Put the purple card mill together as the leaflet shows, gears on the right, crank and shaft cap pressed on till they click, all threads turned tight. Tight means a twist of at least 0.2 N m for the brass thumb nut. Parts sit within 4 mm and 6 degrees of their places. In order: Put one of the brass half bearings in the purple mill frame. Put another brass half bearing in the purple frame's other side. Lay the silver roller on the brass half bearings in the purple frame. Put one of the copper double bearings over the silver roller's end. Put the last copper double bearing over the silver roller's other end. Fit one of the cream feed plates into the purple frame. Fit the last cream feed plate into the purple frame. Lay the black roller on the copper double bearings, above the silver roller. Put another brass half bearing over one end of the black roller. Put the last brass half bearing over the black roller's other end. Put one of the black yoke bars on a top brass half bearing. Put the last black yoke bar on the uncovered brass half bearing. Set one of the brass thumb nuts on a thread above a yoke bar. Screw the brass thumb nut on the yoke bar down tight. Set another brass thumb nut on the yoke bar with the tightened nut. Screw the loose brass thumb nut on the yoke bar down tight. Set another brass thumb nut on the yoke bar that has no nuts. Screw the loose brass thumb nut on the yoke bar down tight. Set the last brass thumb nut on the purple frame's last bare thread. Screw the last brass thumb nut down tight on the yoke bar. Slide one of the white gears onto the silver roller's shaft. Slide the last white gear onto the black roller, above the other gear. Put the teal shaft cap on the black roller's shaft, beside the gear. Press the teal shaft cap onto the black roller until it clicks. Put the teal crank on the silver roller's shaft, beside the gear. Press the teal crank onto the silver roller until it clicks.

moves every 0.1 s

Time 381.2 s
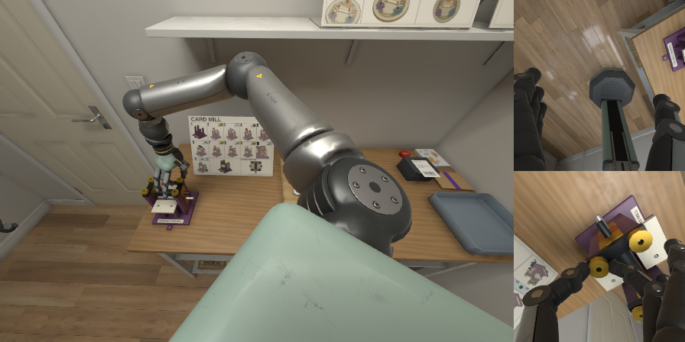C547 R422633358498600498436497424019t500481644i523580645m500517646r477578645e495541359 L361586273500600499560500580126t500576645i523426647m500426647r477426647e393503204 E446548

R501498499500558501500t500510497m500486495
R501498499500558500500e498500499
R501499500499559500500e495497497
R500498500500558501500t500509497m500486495e497497498
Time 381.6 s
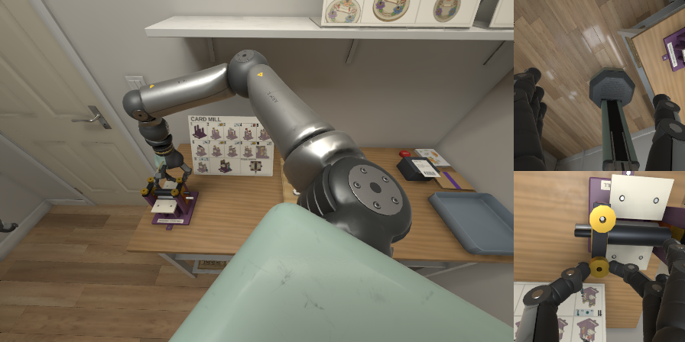C547 R422633358497600500400497501019t500481645i523579645m500517646r477578645e495540359 L361586273500600499560500580126t500576645i523426647m500426647r477426647e393502204 E446548

R501498499500559501500t500508497m500487495e495496497
R501499500499558500500t500508497m500489496e494498497
R501499500499554500500t500507497m500490496
R501499500500534500500t500507498m500491497
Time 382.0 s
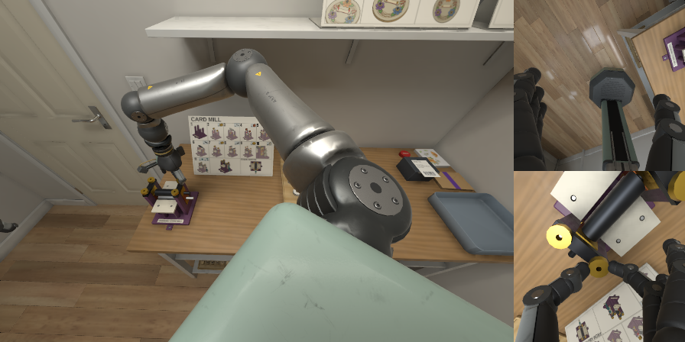C547 R422633358498600502436497577019t500480645i523579645m500517646r477578645e495540359 L361586273500600500560500580126t500576645i523426647m500426647r477426647e393503205 E446548

hold
Rt500508497m500490496
Rt500509497
Rt500507498m500492497
Rt500502499m500497499
R501498499500501500500t500499500m500501500
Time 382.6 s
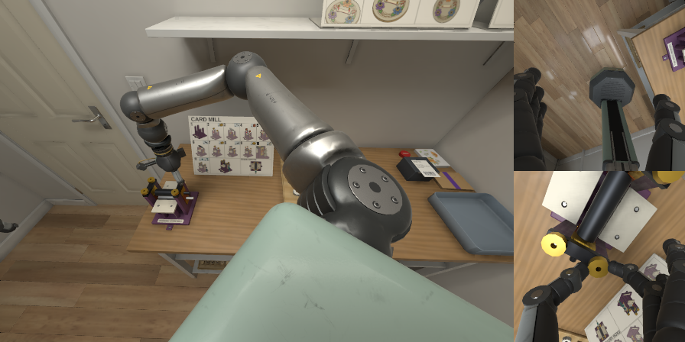C547 R422633358498600503444497583020t500479645i523579645m500517646r477578645e494541359 L361587273500600500560500580126t500576645i523426647m500426647r477426647e393503204 E446548

hold
R501499499500496500500t500499500m500501500
R501499499501475500500t500499500m500501500e499494498
R501499499501453500500t500497500m500503500
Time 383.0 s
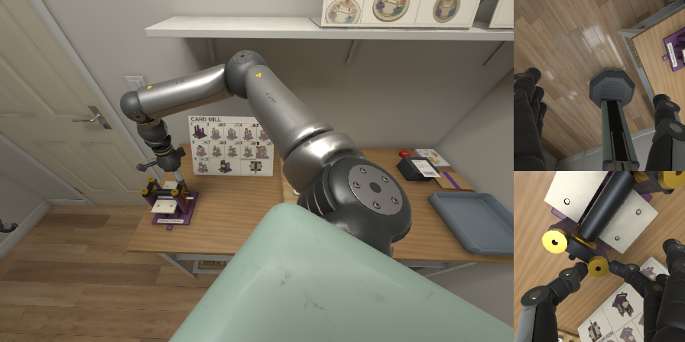C547 R422633358498600503432497573023t500478645i523579645m500519646r477578645e495540358 L361586273500600500560500580126t500576645i523426647m500426647r477426647e393503204 E446548

R500499498500444500500t500495500m500504500
R501499498500442500500e496490496
R501499499500442500500t500498500i500508496m500503500r500508496
R501499499500443500500i500514492r500514493
